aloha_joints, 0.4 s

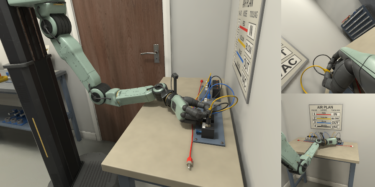R joints 17 22 79 -69 -44 151, 763 -345 65, 93 -34 -14, -34 -94 1, 0, tips 24 42 129, 26 67 131, 8 54 76, -13 52 67. Torso joints 573. Camera 574 -934 411, -10 91 -39, 99 7 -9
[0.290, 0.387, 1.385, -1.197, -0.767, 2.636, 0.00, 0.024, 0.042, 0.129, 0.026, 0.067, 0.131, 0.008, 0.054, 0.076, -0.013, 0.052, 0.067, 0.573]

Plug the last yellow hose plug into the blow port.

[0.292, 0.368, 1.372, -1.217, -0.753, 2.618, 0.00, 0.025, 0.064, 0.116, 0.029, 0.046, 0.117, 0.008, 0.054, 0.076, -0.013, 0.052, 0.067, 0.573]
